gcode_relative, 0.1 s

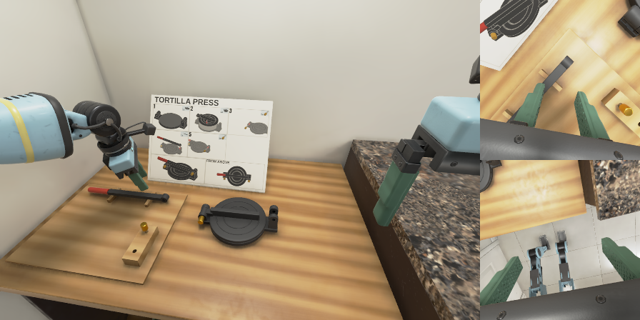R 393 -177 1131, 2 -1 -100, -2 -100 0, 110. L 644 355 914, 20 -14 -97, -87 -49 -11, 43. Base. Head 8 34. Camera 208 13 1312, 82 12 -56, 15 -99 0

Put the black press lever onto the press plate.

T2 G91 G1 X3.0 Y11.3 Z0.7 A1.3 B1.4 C-3.4 S42.6
